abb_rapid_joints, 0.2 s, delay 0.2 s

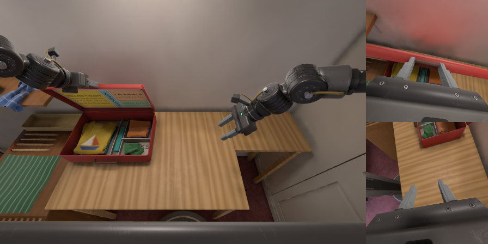R joints 103 47 -118 121 -36 8 -106, 453 -158 300, 0 58 -82, 100 -1 0, 55. L joints 106 62 -106 109 -55 -24 -48, 628 408 386, 68 0 -73, 0 -100 0, 60. Torso joints 833. Base. Head 0 52. Camera 127 -1 772, 62 0 -79, 0 -100 0
T_ROB_R: MoveAbsJ [102.9,46.7,-118.0,121.3,-35.9,8.5,-105.5], vmax, fine, tool0;
T_ROB_R: g_MoveTo 54.7;
T_ROB_L: MoveAbsJ [106.3,61.6,-106.1,109.3,-55.2,-24.1,-48.2], vmax, fine, tool0;
T_ROB_L: g_MoveTo 60.0;
Set_torso [832.9];
Set_base [0.0,0.0,0.0];
Set_head [0.1,51.9];

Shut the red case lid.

T_ROB_R: MoveAbsJ [103.0,46.7,-117.9,121.5,-36.0,8.3,-105.4], vmax, fine, tool0;
T_ROB_L: MoveAbsJ [105.1,66.9,-106.3,118.9,-57.0,-27.7,-45.1], vmax, fine, tool0;
T_ROB_L: g_MoveTo 53.9;
